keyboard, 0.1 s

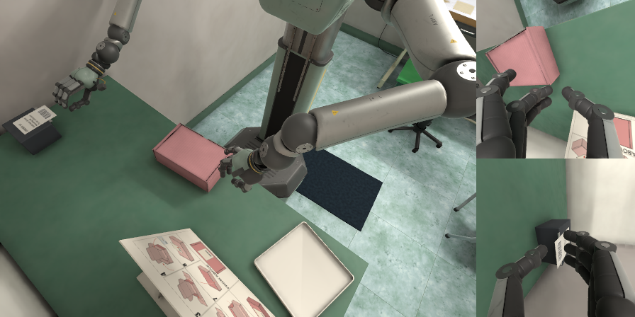R -556 698 656, -53 40 -75, -25 -92 -31, 26, tips 0 -22 145, 23 21 147, 0 21 147, -23 21 146. L 26 654 367, -38 89 25, 48 42 -77, 14, tips 0 19 144, 23 -68 147, 0 -12 146, -23 -12 146. Base. Camera 1577, 6 84 54, 100 -7 0

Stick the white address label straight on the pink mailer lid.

R> a12 f5 w3 j1 L> k1 x1 thumb 0 -1 0 index 0 3 -1
